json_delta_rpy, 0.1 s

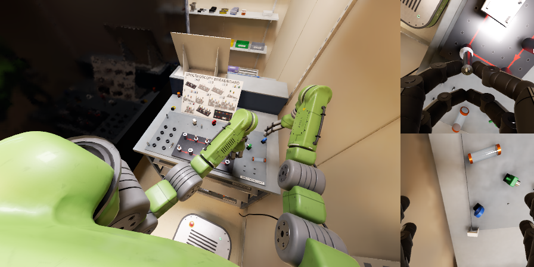R 640 -200 201, 1 0 -100, 0 100 0, 126, tips 18 -74 147, 18 74 147, -18 74 147, -18 -74 147. L 482 7 137, -1 0 -100, 82 57 -1, 7, tips 18 11 146, 18 -12 146, -18 -7 144, -18 5 144. Base. Camera 103 27 761, 56 24 -79, 39 -92 0

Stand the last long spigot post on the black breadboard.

{"left": {"position": {"x": 0.4, "y": -0.6, "z": -7.4}, "rotation": {"roll": 0.2, "pitch": -0.3, "yaw": 0.2}, "grip": 0.00}}
